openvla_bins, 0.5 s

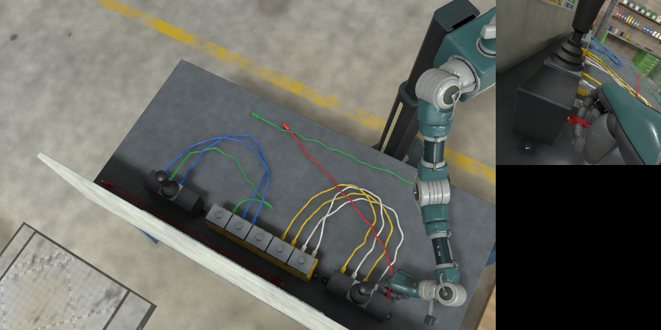R 458 422 1645, -28 44 85, -82 -58 4, 1, tips 16 35 106, 18 57 107, 7 45 62, -10 43 56, -22 42 51. Base. Camera 1760, -9 -38 -92

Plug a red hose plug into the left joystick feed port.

125 133 124 133 138 148 0 128 129 126 127 129 130 128 128 128 128 128 128 128 128 128 128 128 128
